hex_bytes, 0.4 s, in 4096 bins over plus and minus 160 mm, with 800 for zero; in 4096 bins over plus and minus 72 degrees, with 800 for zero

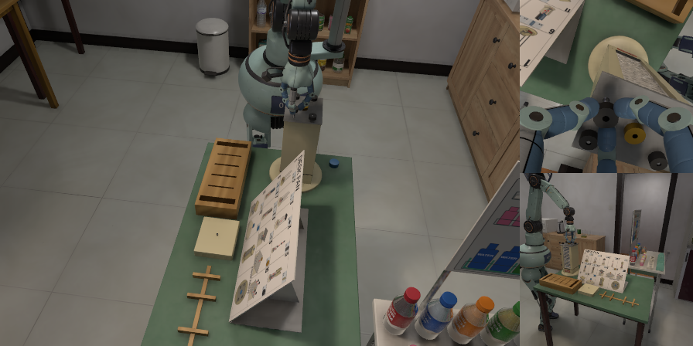R 119 707 964, 0 100 -1, 26 1 96, 18, tips 0 -16 146, 14 9 146, -16 10 146. Base. Camera 1041, 2 72 70, 100 -3 0

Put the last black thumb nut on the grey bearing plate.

8027F587F800800800FB4800800800800800800800800800800800800
